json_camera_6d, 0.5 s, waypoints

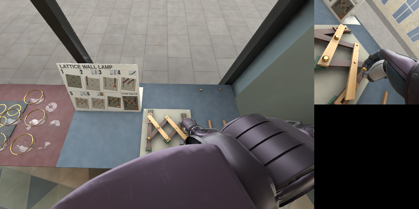R 144 130 682, 1 45 89, -23 -87 44, 7, tips 13 31 103, 20 51 104, 5 50 104, -8 36 47, -18 35 43. Base. Head -22 63. Camera 750, 0 -45 -89
{"arm": {"position": [0.144, 0.130, 0.682], "rotation": [-0.974, 0.207, -0.096, -0.228, -0.868, 0.442], "gripper": 0.007, "thumb": [0.013, 0.031, 0.103], "index": [0.020, 0.051, 0.104], "middle": [0.005, 0.050, 0.104], "ring": [-0.008, 0.036, 0.047], "little": [-0.018, 0.035, 0.043]}, "base": [0.000, 0.000, 0.000], "head": [-0.390, 1.098]}

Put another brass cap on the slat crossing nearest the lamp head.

{"arm": {"position": [0.109, 0.124, 0.700], "rotation": [-0.948, 0.283, -0.142, -0.317, -0.846, 0.429], "gripper": 0.000, "thumb": [0.014, 0.039, 0.101], "index": [0.019, 0.047, 0.103], "middle": [0.005, 0.046, 0.103], "ring": [-0.008, 0.035, 0.047], "little": [-0.017, 0.034, 0.044]}, "base": [0.000, 0.000, 0.000], "head": [-0.389, 1.098]}
